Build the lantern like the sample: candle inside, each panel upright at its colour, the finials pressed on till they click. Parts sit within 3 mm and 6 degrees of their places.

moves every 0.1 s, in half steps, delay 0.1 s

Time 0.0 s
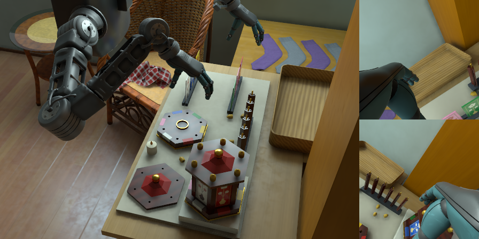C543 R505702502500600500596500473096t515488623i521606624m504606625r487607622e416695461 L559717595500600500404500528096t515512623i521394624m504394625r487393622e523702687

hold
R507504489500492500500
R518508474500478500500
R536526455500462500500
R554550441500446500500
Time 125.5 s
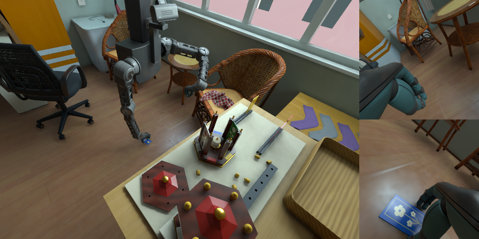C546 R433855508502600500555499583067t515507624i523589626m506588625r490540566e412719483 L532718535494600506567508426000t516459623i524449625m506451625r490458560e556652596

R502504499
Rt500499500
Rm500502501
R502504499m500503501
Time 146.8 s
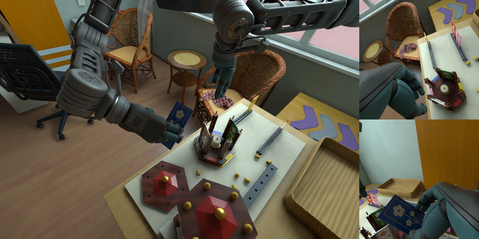C546 R499584326547574549576496435044t514519624i523577625m507579625r490539561e423561398 L533576356483593466456462418018t515470625i523437625m506437625r490460566e613512377

L417472445467518519500
L421472448468518520500
L437478458475516517500
L456488470483512511500
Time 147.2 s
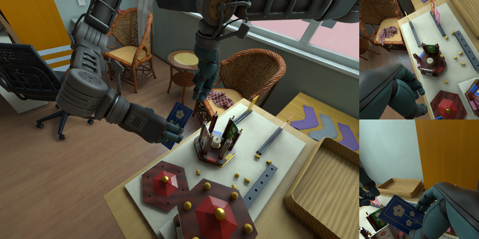C546 R499583325547574549576496435044t514519624i523577625m507579625r490539561e423561398 L515569344465579449453438437018t515470625i523437625m506437625r490460566e604510374

L477494485490506507500
hold
hold
hold
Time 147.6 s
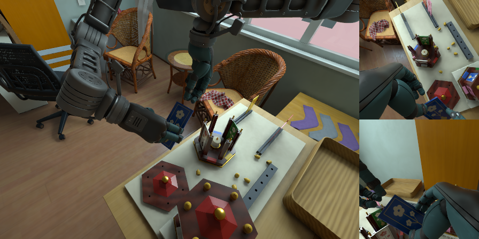C546 R499583326547574549576496435044t514519624i523577625m507579625r490539561e423561398 L510568341460574446454433442018t515470625i523437625m506437625r490460566e601509373

L499508498499504498500
L497514495496506496500
L494514492
L493512490
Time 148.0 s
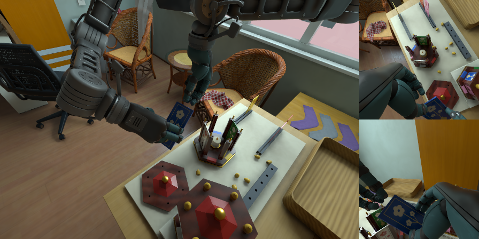C546 R499583326547574549576496435044t514519624i523577625m507579625r490539561e423561398 L510570341459574446451432445018t515470625i523437625m506437625r490460566e601510373

L492514488
L490516485
L488516484
L488516486
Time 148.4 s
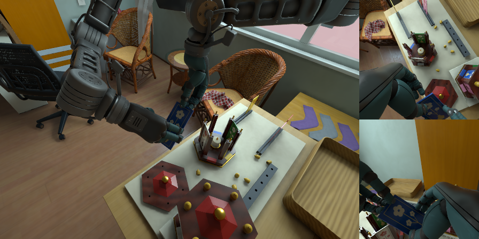C546 R499583326547574549576496435044t514519624i523577625m507579625r490539561e423561398 L508573338460574446451432445018t515470625i523437625m506437625r490460566e598511372

L494510492
L499504498
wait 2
Lt500494500i500504500m500504500
L499500498
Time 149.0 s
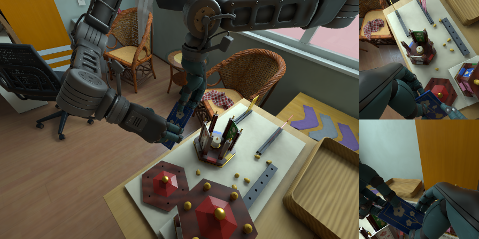C546 R499583325547574549576496435044t514519624i523577625m507579625r490539561e423561398 L507575336460574446451432445018t515470625i523437625m506437625r490460566e596512372

L499498498t500494500i500505500m500505500
Lt500494500i500505500m500505500
Lt500495500i500505500m500505500
Lt500495500i500505500m500505500
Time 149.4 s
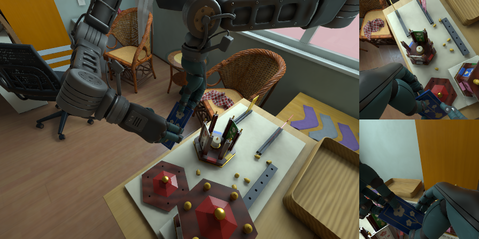C546 R499583325547574549576496435044t514519624i523577625m507579625r490539561e423561398 L506575336460574446451432445005t515463625i523442625m506442625r490460566e596512372

Lt500496500i500505500m500505500
Lt500494498i500502499m500501499
Lt501487495i499504498m500504497r500499498
Lt502481492i498507496m500506495r500500497
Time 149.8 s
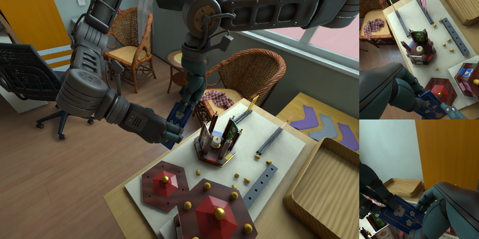C546 R499583325547574549576496435044t514519624i523577625m507580625r490539561e423561398 L507575336460574446451432445000t515461625i524446626m506446626r490460566e596512372

Lm499508496
Rt501508499i500498500m500495499r500499501 Li498509496m499509496r500500497
Rt500503500i500499500m500498500 Lr500500497
Rt500499500i500501500m500501500r500501500
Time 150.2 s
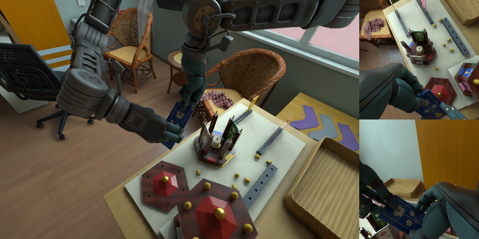C546 R499583326547574549576496435044t514519624i523577625m507580625r490538561e423561398 L506575336460574446451432445000t515458624i524445625m506445625r490460563e596512372

Rt500496500i500503500m500503500r500501499 Li498509497r500499497
Rt500494500i500506500m500506500
Rt500490500i500508500m500506500r500500502
Rr500501504 Lr500499497
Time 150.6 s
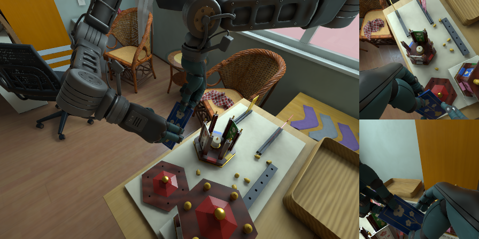C546 R499583326547574549576496435050t514516624i523580626m507583626r490539561e423561398 L506575336460574446451432445000t515459624i524446625m506446625r490459559e596512372

hold
Rm499500500r500501503
Rt501499500
hold
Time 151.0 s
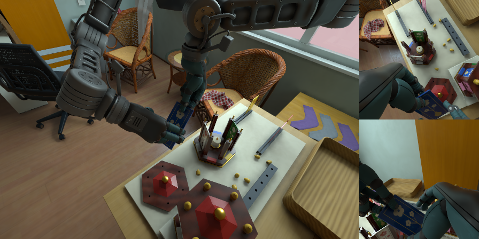C546 R499583325547574549576496435063t515508624i523586625m506586626r490540566e423561398 L507575336460574446451432445000t515459624i524446625m506446625r490458556e596512372

hold
R489482487
R477464476
R471454470
R471458472499500503500
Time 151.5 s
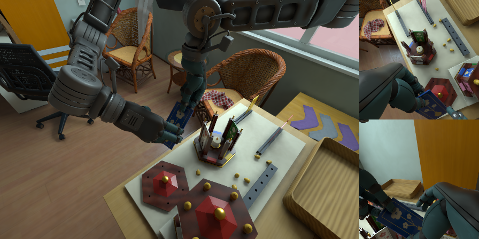C546 R497580323547574549576496435063t515508624i523586625m506586626r490540566e422559396 L507575336460574446451432445000t515459624i524446625m506446625r490458556e596512372

R455460473489496510500
R436462474480492519500
R411470477472490525500
R394484485467488528500
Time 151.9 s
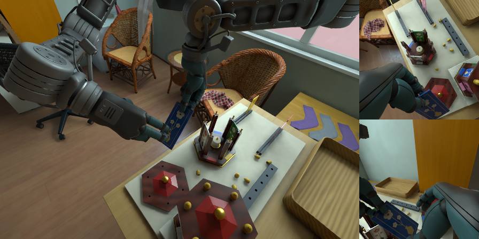C546 R487571317540580544578496437063t515508624i523586625m506586626r490540566e419553392 L507575336460574446451432445000t515459624i524446625m506446625r490458556e596512372

R384496491463486529500
R384502495463486529500
R385508497462486528500
R386510499463486525500
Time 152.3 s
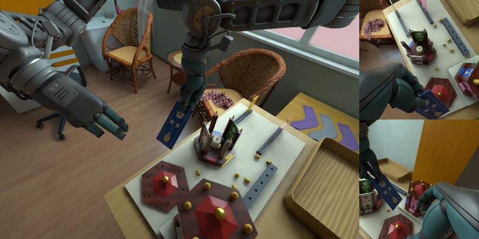C546 R462570313517596523584498446063t515508624i523586625m506586626r490540566e407547396 L506575336460574446451432445000t515459624i524446625m506446625r490458556e596512372

R399508499470488521500
R420504497478492515500
R456502497488496508500
R485502501496498502500
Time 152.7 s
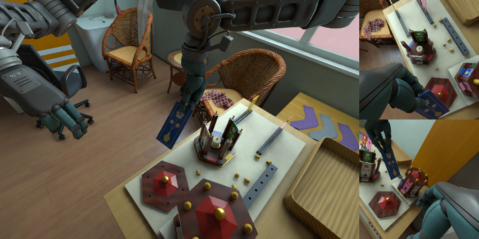C546 R440572312501600502588500453063t515508624i523586625m506586626r490540566e397543405 L506575336460574446451432445000t515459624i524446625m506446625r490458556e596512372

hold
hold
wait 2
R502500499
hold
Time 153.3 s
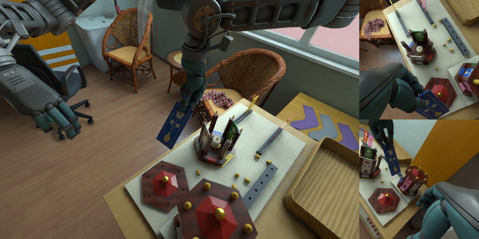C546 R438572312500600500589500454063t515508624i523586625m506586626r490540566e396543405 L507575336460574446451432445000t515459624i524446625m506446625r490458556e596512372

R502500499
hold
hold
hold
L515500513506496495500
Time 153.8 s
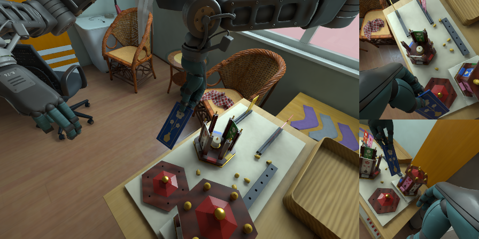C546 R438572312500600500589500454063t515508624i523586625m506586626r490540566e396543405 L506575336460574446451432445000t515459624i524446625m506446625r490458556e596512372

L535500530513490491500
L559500547524484486500e528490506
L578504562532482480500
L588508570536480478500t503483493i497509496r500499500
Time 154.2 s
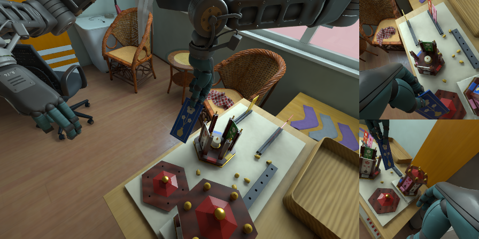C546 R438572312500600500589500454063t515508624i523586625m506586626r490540566e396543405 L516575344471583453451445433000t515459624i524446625m506446625r490458556e599511372

L592512573537478480500
L593512575538478481500
L592514573540480482500e558510527
L593516570541480484500e557510530
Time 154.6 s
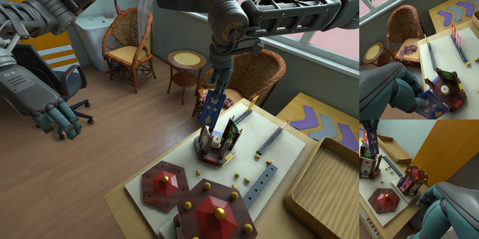C546 R438572312500600500589500454063t515508624i523586625m506586626r490540566e396543405 L537578360489596474457472414000t515459624i523446625m506446625r490457556e610513376

L588518566540480487500e557514534
L567522554535484489500
L544524534527488491500
L521516516515494495500
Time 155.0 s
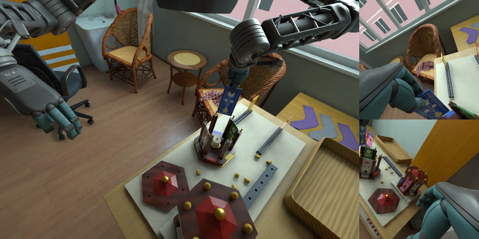C546 R438572312500600500589500454063t515508624i523586625m506586626r490540566e396543405 L554582374500600500467500406000t515459624i523446625m506446625r490457556e621516383

hold
hold
hold
L499510498503500501500
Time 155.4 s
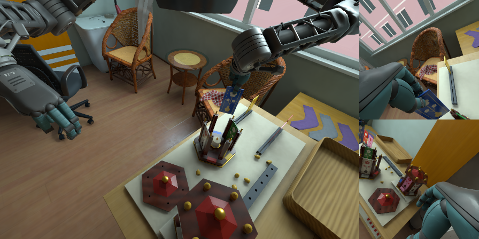C546 R438572312500600500589500454063t515508624i523586625m506586626r490540566e396543405 L556584375501600505469505405000t515459624i523446625m506446625r490457556e622517384

L501520497503502501500
L500526500
L500524500
L500514500
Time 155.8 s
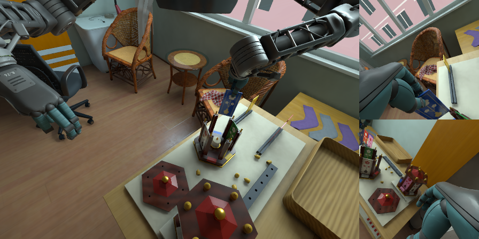C546 R438572312500600500589500454063t515508624i523586625m506586626r490540566e396543405 L556588375501600506468506406000t515459624i523446625m506446625r490457556e622519384

hold
hold
L502500499
L502502499
L500506500
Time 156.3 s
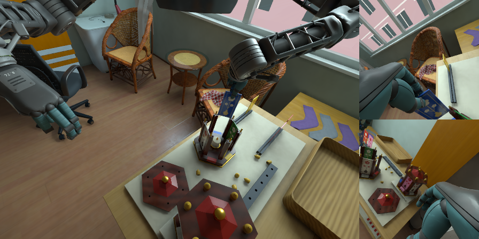C546 R438572312500600500589500454063t515508624i523586625m506586626r490540566e396543405 L556589375501600506468506405000t515459624i523446625m506446625r490457556e621520384

L500510500
L500512500
L500512500
hold
